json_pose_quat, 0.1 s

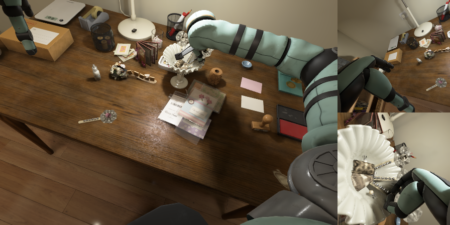R 569 -410 128, -11 -37 -92, 96 -30 1, 1, tips 16 28 91, 16 46 92, 5 37 57. L 475 23 381, 0 0 -100, -100 0 0, 81, tips 13 10 103, 18 -89 104, 3 -90 105. Camera 160 -38 550, 46 -32 -83, -45 -89 9
{"right": {"position": [0.569, -0.410, 0.128], "rotation": [0.120, 0.790, 0.581, -0.156], "gripper": 0.001, "thumb": [0.016, 0.028, 0.091], "index": [0.016, 0.046, 0.092], "middle": [0.005, 0.037, 0.057]}, "left": {"position": [0.475, 0.023, 0.381], "rotation": [0.000, 0.708, -0.707, -0.001], "gripper": 0.081, "thumb": [0.013, 0.010, 0.103], "index": [0.018, -0.089, 0.104], "middle": [0.003, -0.090, 0.105]}}

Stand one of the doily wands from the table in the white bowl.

{"right": {"position": [0.570, -0.409, 0.128], "rotation": [0.115, 0.792, 0.578, -0.159], "gripper": 0.000, "thumb": [0.016, 0.030, 0.090], "index": [0.016, 0.044, 0.091]}}
